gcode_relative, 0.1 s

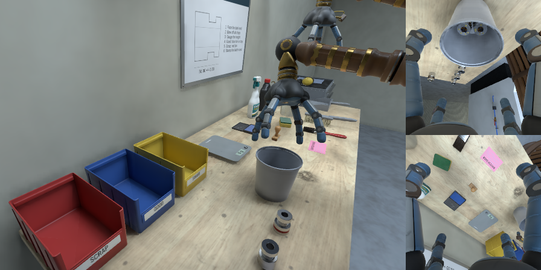R 605 -635 439, 0 0 -100, 0 100 0, 195, tips 0 -110 179, 109 0 179, 0 109 179, -109 0 179. L 546 -139 215, -24 43 -87, -31 -88 -35, 195, tips 0 108 179, 107 0 179, 0 -107 179, -107 0 179. Camera 420 502 498, 51 -75 -43, -82 -57 3

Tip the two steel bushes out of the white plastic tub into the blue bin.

T2 G91 G1 X0.8 Y0.4 Z-5.9 A0.0 B0.0 C0.0 S188.1
T2 M100 (thumb) 0.0 -5.7 -0.4
T2 M100 (index) -4.9 0.0 0.3
T2 M100 (middle) 0.0 5.4 0.1
T2 M100 (ring) 4.9 0.0 0.3
